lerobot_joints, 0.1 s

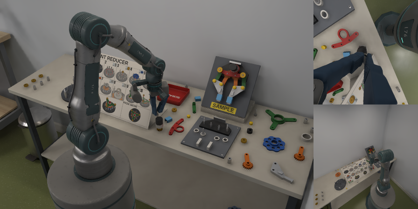R joints 3 7 131 1 42 -61, 402 -15 965, 0 2 -100, -84 55 1, 6. Torso joints 143. Base. Camera -491 -879 1911, 58 56 -59, 67 -75 -5
{"j1.pos": 3.0, "j2.pos": 7.3, "j3.pos": 130.8, "j4.pos": 1.4, "j5.pos": 41.8, "j6.pos": -60.8, "grip.pos": 7, "t1.pos": 143.4, "forward.pos": 0.0, "left.pos": 0.0, "turn_left.pos": 0.0}

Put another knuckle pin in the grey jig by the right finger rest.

{"j1.pos": 11.4, "j2.pos": 11.4, "j3.pos": 125.3, "j4.pos": 0.1, "j5.pos": 42.9, "j6.pos": -68.2, "grip.pos": 0, "t1.pos": 143.4, "forward.pos": 0.0, "left.pos": 0.0, "turn_left.pos": 0.0}
